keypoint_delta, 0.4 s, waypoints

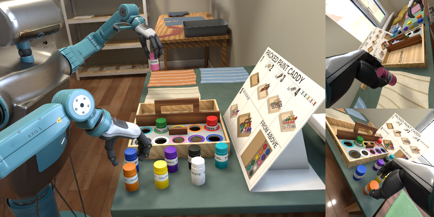R -121 421 613, -5 99 12, 92 0 39, 50, tips 15 14 124, 21 79 125, 4 79 125. L -62 306 1177, 18 98 -11, -67 20 71, 30, tips 16 -23 124, 21 -67 126, 5 -68 125. Base. Camera 518, -3 42 90, 100 7 0

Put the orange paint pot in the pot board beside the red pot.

R500529500504500501496501498t500501500i500499500m500500500 L500500500510497489490503511t500483496i500511497m500504499 B500500500
